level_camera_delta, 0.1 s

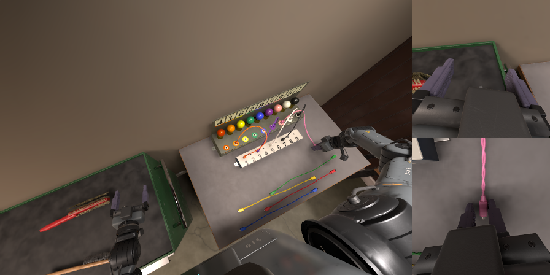R 690 874 281, -7 99 13, 87 -1 50, 26. L -304 638 13, -27 40 87, 96 18 22, 94. Base. Head -25 68. Camera 888, 0 93 37, 100 0 0

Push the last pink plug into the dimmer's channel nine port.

R492501494489490493492 L500500500 B500500500 E501500
